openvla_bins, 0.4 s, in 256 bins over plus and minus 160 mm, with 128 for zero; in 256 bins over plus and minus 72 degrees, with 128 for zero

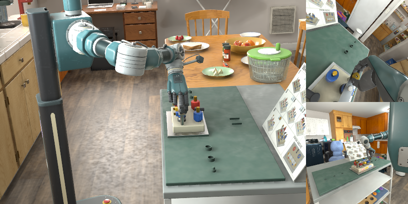R 115 28 1646, 6 93 36, 7 36 -93, 15, tips 15 31 124, 23 59 125, 6 62 125, -10 43 56, -22 42 51. Base. Camera 1548, -5 -93 -36

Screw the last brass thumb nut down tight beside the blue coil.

128 128 128 130 156 139 0 128 127 129 128 128 128 128 128 128 128 128 128 128 128 128 128 128 128
